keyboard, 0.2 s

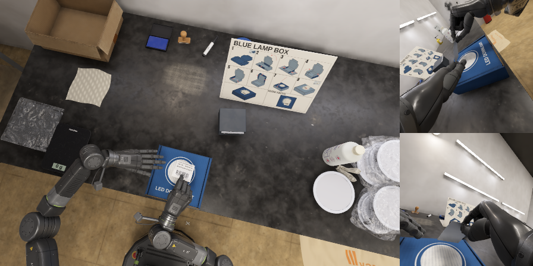R -67 951 43, 21 53 82, 47 -79 39, 0, tips 17 41 123, 19 50 125, 6 45 62, -10 43 56, -22 42 50. L -248 1029 99, 14 99 1, -99 14 1, 29, tips 55 -104 74, 27 -143 97, 5 -153 102, -18 -145 97, -40 -123 85. Base. Camera 1113, 0 97 23, 100 0 0

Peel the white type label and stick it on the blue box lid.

R> d1 f8 w1 q1 l1
